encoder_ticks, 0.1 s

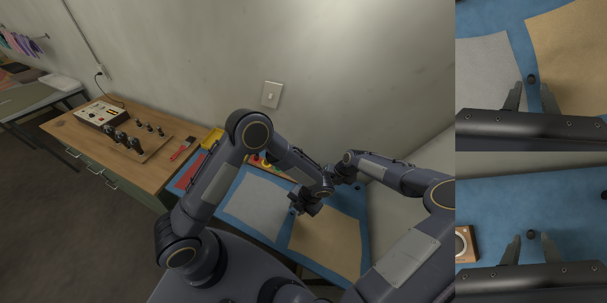R joints 1 48 1 80 -29 45 16, 596 -221 889, 17 1 -99, 1 -100 0, 35. L joints -33 57 15 92 -35 52 50, 387 -109 890, 0 0 -100, -34 -94 0, 31. Torso joints 530. Base. Camera 43 35 1541, 58 31 -76, 47 -88 0
2064,2591,2056,2962,1722,2558,2233,35,1675,2695,2215,3100,1645,2639,2613,31,530,0,0,2048

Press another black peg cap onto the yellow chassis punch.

2064,2591,2056,2962,1722,2558,2233,35,1675,2714,2207,3098,1638,2621,2616,31,530,0,0,2048
